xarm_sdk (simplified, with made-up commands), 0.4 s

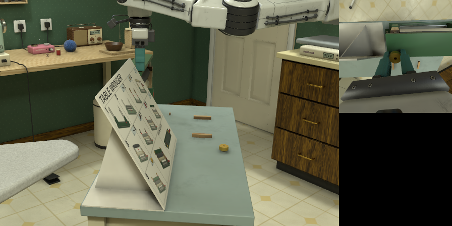R 854 313 227, 0 0 -100, 60 -80 0, 27. Base. Camera 76 1376 517, 50 -80 -32, -84 -53 2
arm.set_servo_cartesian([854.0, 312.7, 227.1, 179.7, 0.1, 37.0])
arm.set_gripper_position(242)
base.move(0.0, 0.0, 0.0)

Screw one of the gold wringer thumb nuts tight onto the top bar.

arm.set_servo_cartesian([854.6, 313.7, 225.7, 179.8, 0.0, 19.8])
arm.set_gripper_position(333)
base.move(0.0, -0.1, 0.0)
